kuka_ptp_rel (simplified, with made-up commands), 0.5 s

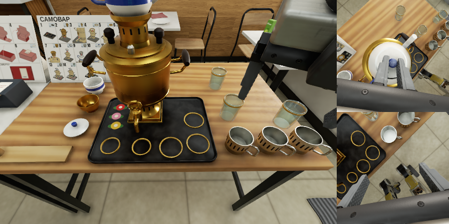R joints 146 46 -100 133 -55 94 114, 272 -164 301, 22 -13 -97, -52 -85 0, 98. L joints 121 21 -80 52 -67 95 -18, 547 93 452, 26 -43 -86, -86 -51 -1, 16. Torso joints 345. Base. Head 0 46. Camera 121 0 439, 69 0 -72, 0 -100 0

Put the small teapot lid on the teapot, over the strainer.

L: GRIP(33.9)
